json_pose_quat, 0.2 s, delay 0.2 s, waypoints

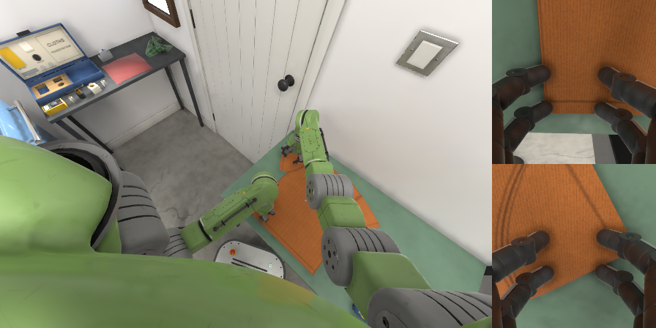R 615 -53 798, 0 0 -100, 46 89 0, 39, tips 18 -28 146, 18 28 147, -18 28 147, -18 -28 147. L 309 32 799, 0 0 -100, -46 -89 0, 40, tips 18 28 147, 18 -28 147, -18 -28 147, -18 28 147. Base. Camera 96 20 1564, 46 15 -87, 30 -95 0
{"right": {"position": [0.615, -0.053, 0.798], "rotation": [0.001, -0.236, -0.972, -0.001], "gripper": 0.039, "thumb": [0.018, -0.028, 0.146], "index": [0.018, 0.028, 0.147], "middle": [-0.018, 0.028, 0.147], "ring": [-0.018, -0.028, 0.147]}, "left": {"position": [0.309, 0.032, 0.799], "rotation": [0.002, -0.971, 0.237, 0.000], "gripper": 0.040, "thumb": [0.018, 0.028, 0.147], "index": [0.018, -0.028, 0.147], "middle": [-0.018, -0.028, 0.147], "ring": [-0.018, 0.028, 0.147]}, "base": [0.000, 0.000, 0.000]}

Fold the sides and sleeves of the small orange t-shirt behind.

{"right": {"position": [0.615, -0.054, 0.795]}, "left": {"position": [0.309, 0.032, 0.797], "rotation": [-0.001, -0.972, 0.234, 0.000], "gripper": 0.039, "index": [0.018, -0.027, 0.147], "middle": [-0.018, -0.027, 0.147]}, "base": [0.000, 0.000, -0.001]}
